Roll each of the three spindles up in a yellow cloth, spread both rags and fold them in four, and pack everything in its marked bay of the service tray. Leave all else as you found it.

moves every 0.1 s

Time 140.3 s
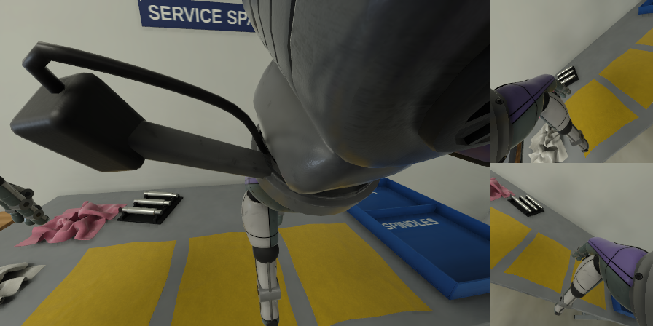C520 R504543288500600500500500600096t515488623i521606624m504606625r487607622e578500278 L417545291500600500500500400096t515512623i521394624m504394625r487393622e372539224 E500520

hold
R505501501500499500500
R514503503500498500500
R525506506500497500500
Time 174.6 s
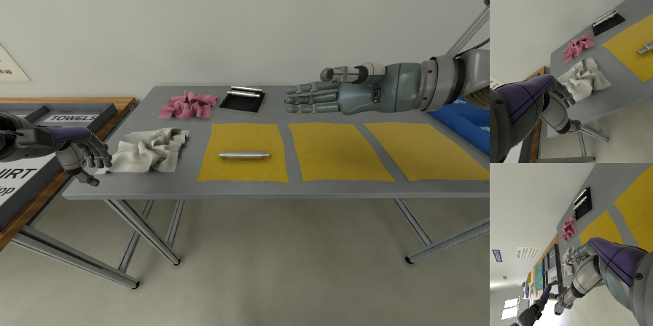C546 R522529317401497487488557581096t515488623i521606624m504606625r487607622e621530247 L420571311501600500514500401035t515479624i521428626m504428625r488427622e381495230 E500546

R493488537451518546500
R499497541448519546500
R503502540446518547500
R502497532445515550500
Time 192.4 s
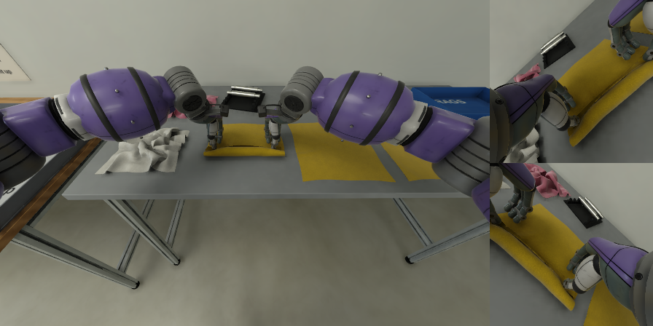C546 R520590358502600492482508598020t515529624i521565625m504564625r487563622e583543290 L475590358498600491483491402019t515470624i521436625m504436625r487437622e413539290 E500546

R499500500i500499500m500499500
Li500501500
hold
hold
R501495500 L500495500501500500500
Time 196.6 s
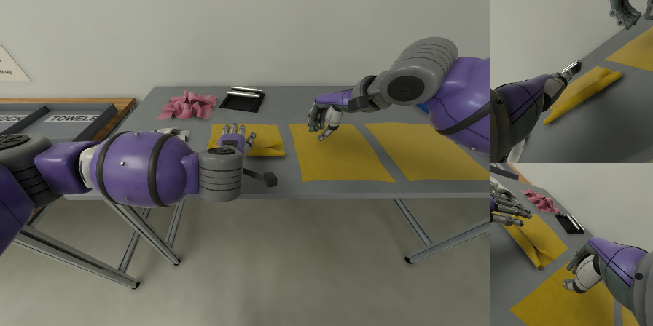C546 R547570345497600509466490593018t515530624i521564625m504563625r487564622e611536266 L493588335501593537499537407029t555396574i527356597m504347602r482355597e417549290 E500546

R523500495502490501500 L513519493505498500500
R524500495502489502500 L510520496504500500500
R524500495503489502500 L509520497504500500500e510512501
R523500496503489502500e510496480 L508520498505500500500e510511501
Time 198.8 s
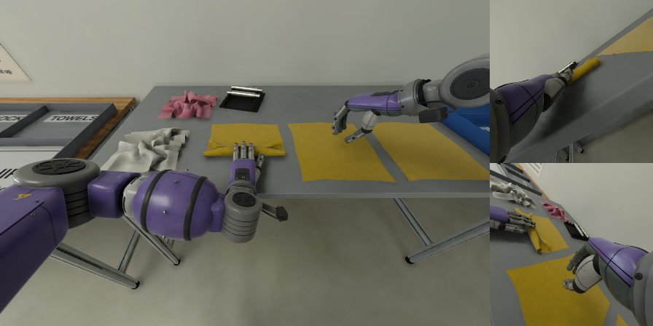C546 R562570342490599514443483580018t515530624i521564625m504563625r487564622e619535253 L500604332500588547501547412030t555396574i527356596m504347602r482354596e425561290 E500546

Li500501502
Lr500501502
Li500502502
Li501501501r500502502
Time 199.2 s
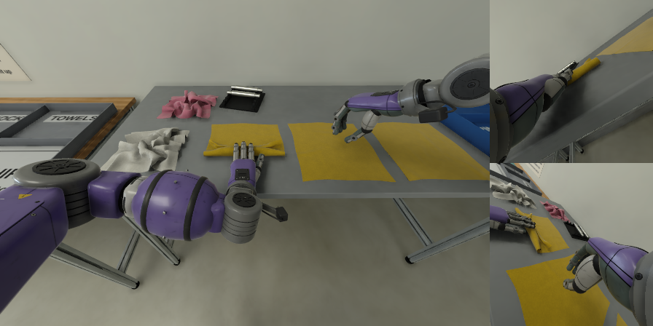C546 R562570342490599514443483580018t515530624i521564625m504563625r487564622e619535253 L500604332500588547501547412030t555396574i527355596m504347602r482354596e425561289 E500546

Lr500501501
Li500503502r500502502
hold
Li500503503r500503503
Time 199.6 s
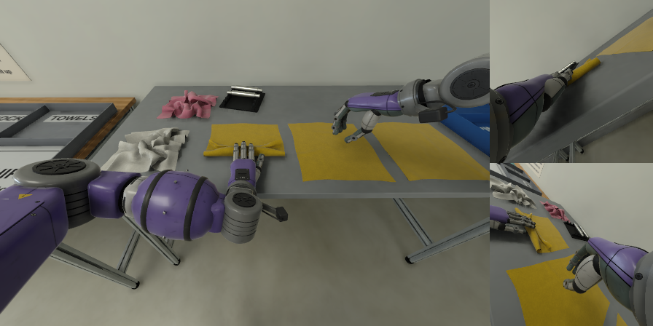C546 R562570342490599514443483580018t515530624i521564625m504563625r487564622e619535253 L500604332500588548501548412029t555396574i527356596m504347602r482354597e425561290 E500546

Li500503503
L500502501
L500503503i500502503
L500503506
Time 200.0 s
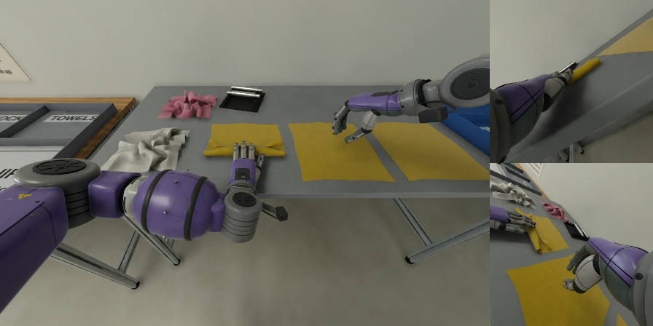C546 R562570342490599514443483580018t515530624i521564625m504563625r487564622e619535253 L500604333500588548501548412029t555396574i527356596m504347602r482355597e425561290 E500546

L500503510i500502502
L500502512i500503504
L500502513e501494502
L500501512
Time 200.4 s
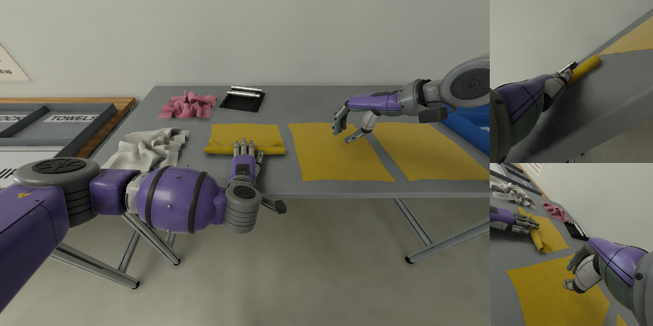C546 R562570342490599514443483580018t515530624i521564625m504563625r487564622e619535253 L500605337500588548501548412029t555396574i527357597m504347602r482356598e426560290 E500546

L500501512
L499501512
L500501512i500502502
L499501513i500502502r500499499
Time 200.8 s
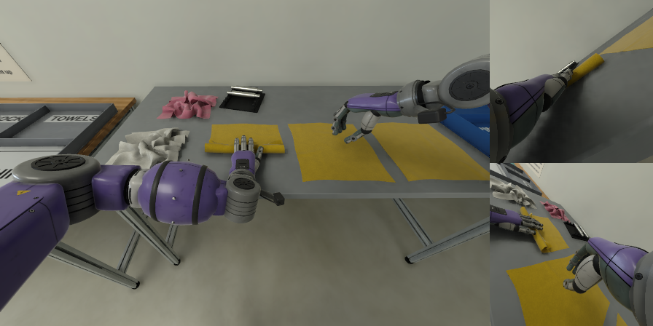C546 R562570342490599514443483580018t515530624i521564625m504563625r487564622e619535253 L500606342500588547501547412029t555396574i527358598m504347602r482357599e426559290 E500546

L500500513i500501501r500498498
L500500511
L500500509i500499499
L500500505i500498498
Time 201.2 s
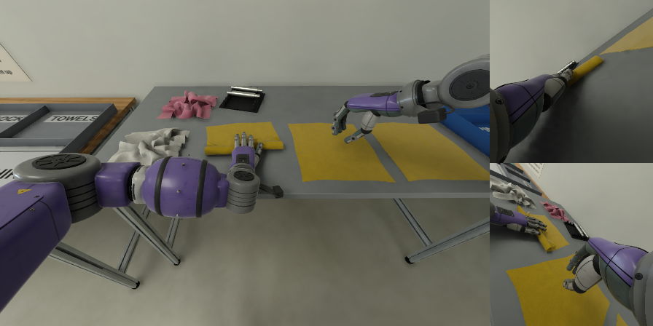C546 R562570342490599514443483580018t515530624i521564625m504563625r487564622e619535253 L500606347500588547501547412028t556396574i527358599m504347602r482355597e427559291 E500546

Lt500500501i500498498
L500500501
hold
hold
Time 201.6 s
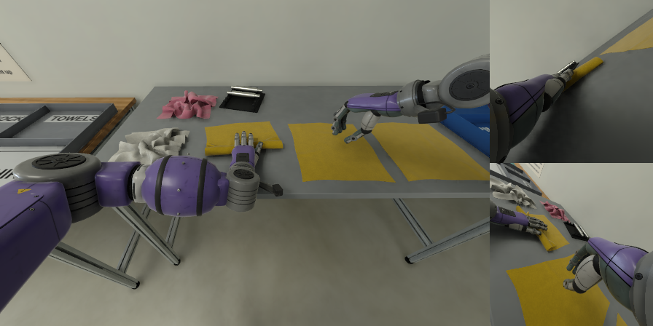C546 R562570342490599514443483580018t515530624i521564625m504563625r487564622e619535253 L500606347500588547501547412029t556396574i527356597m504347602r482355597e427559291 E500546

Lt501500500
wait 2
Lt499500500
L500499500t498499501
L500496499
L500493498t499500500e500494503
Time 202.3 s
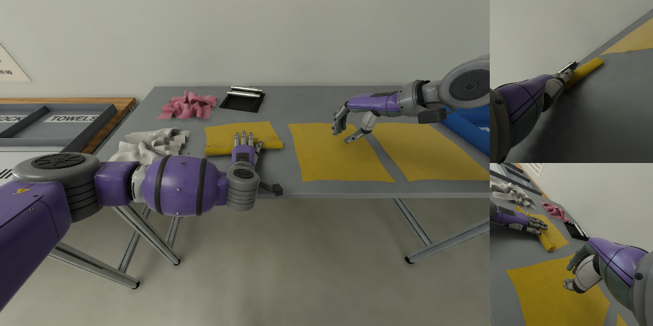C546 R562570342490599514443483580018t515530624i521564625m504563625r487564622e619535253 L500605347500588547501547412029t556396575i527356597m504347602r482355597e427558291 E500546

L502491496500499500500
L504491494501498500500
L508493492502496499500
L510498491503495498500
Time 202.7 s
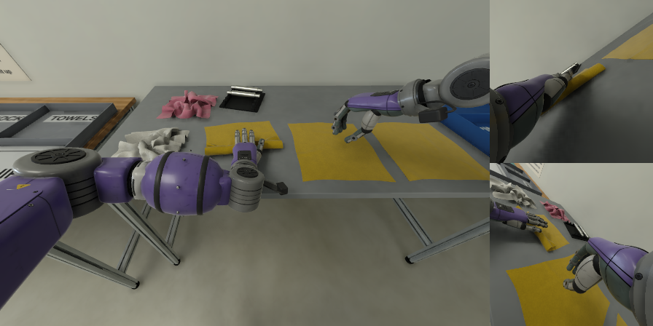C546 R562570342490599514443483580018t515530624i521564625m504563625r487564622e619535253 L501601346499588548503548412030t556397574i527356597m504347602r482355597e428557292 E500546

L511499490503495498500
L510500490503494499500
L510500490503494499500
L509502491502495498500t500499500
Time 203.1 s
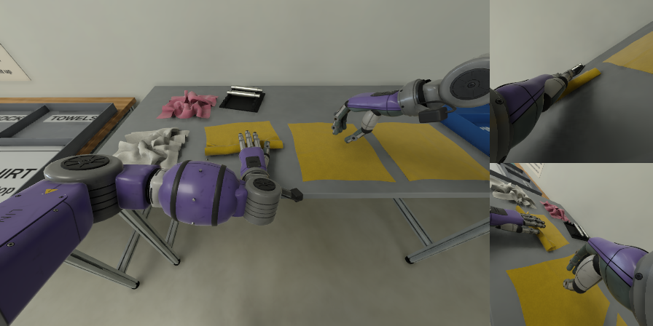C546 R562570342490599514443483580018t515530624i521564625m504563625r487564622e619535253 L506601341497585552512552416030t556397574i527356597m504347602r482355597e435561292 E500546

L506507493
L503510495501499500500e506504499
L501511496
L501508498
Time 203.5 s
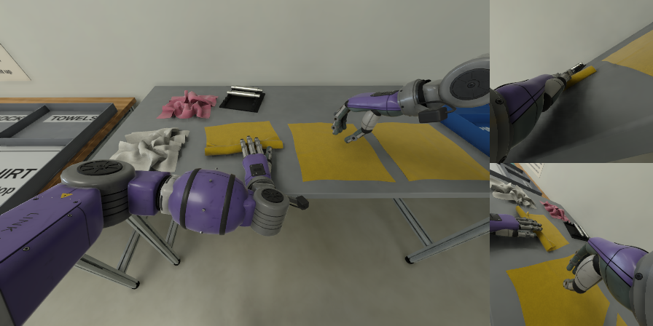C546 R562570342490599514443483580018t515530624i521564625m504563625r487564622e619535253 L508604339497585553515553417029t556396574i527356597m504347602r482355597e438564292 E500546

L500504499
hold
Lr500501501
hold
L500501500r500501502
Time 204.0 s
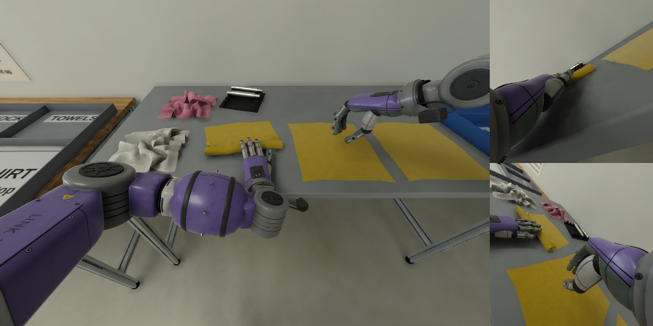C546 R562570342490599514443483580018t515530624i521564625m504563625r487564622e619535253 L508605338497584553515553417029t556396574i527356597m504347602r482354596e438564291 E500546

L500503500
L500504500r500502502
hold
Lr500503503
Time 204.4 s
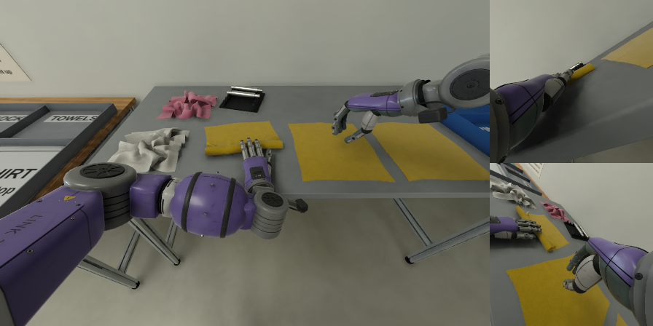C546 R562570342490599514443483580018t515530624i521564625m504563625r487564622e619535253 L508606338496584554515554417030t556396574i527356596m504346601r482353595e439565291 E500546

hold
L500502500i500501501r500504504
Lm500501501
Li500502501r500505505
hold
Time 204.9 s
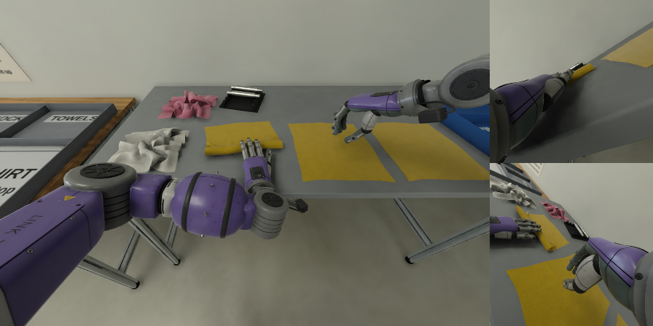C546 R562570342490599514443483580018t515530624i521564625m504563625r487564622e619535253 L508606338496584554515554417030t556396574i527356596m504346601r482354595e439565291 E500546

Lr500504505
Lr500504505
Lr500505506
hold
Lr500506507
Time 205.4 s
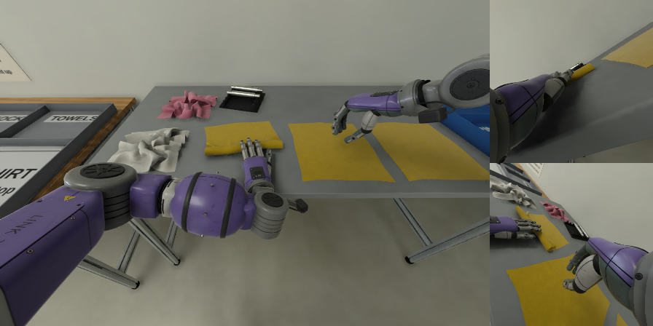C546 R562570342490599514443483580018t515530624i521564625m504563625r487564622e619535253 L508606338496584554515554417029t556396574i527357596m504347602r482354596e439565291 E500546

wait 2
Li500501502r500507507
Lr500507508
Li500500501
hold
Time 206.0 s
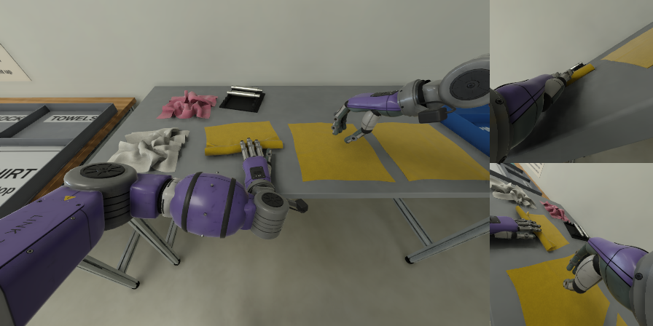C546 R562570342490599514443483580018t515530624i521564625m504563625r487564622e619535253 L508606339496584554515554417029t556396574i527357597m504347602r482354596e439565291 E500546

hold
Lr500508508
hold
Lr500507507
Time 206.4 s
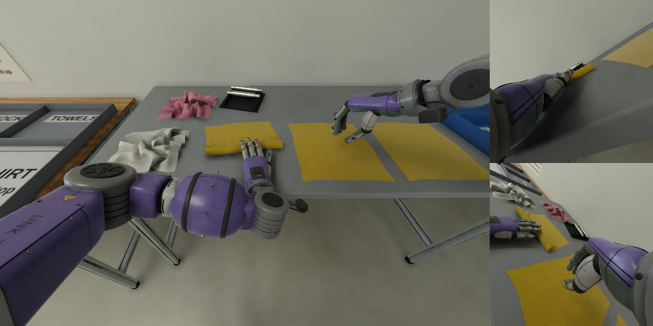C546 R562570342490599514443483580018t515530624i521564625m504563625r487564622e619535253 L508606339496584554515554417029t556396574i527357597m504347602r482354597e439565291 E500546

Lr500508508
hold
Li500500499
hold
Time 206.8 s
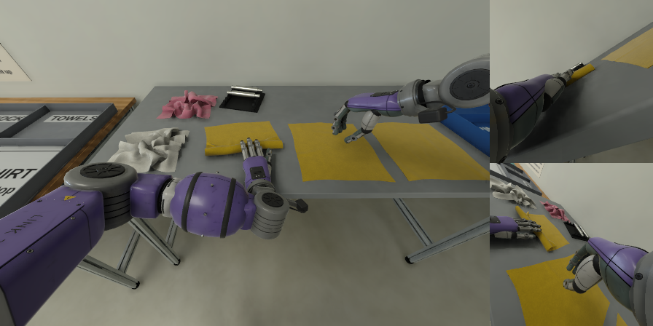C546 R562570342490599514443483580018t515530624i521564625m504563625r487564622e619535253 L508606339496584554514554417029t556396574i527357597m504347602r482355597e439565291 E500546

hold
Lr501508509
hold
hold
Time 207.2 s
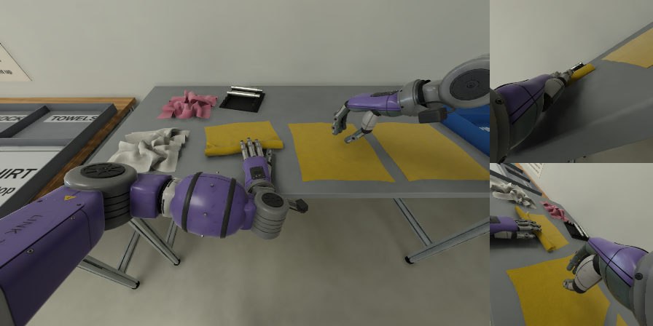C546 R562570342490599514443483580018t515530624i521564625m504563625r487564622e619535253 L508606339496584555514554417029t556396574i527357596m504347602r482354597e439565291 E500546

hold
Lr501508508
hold
hold
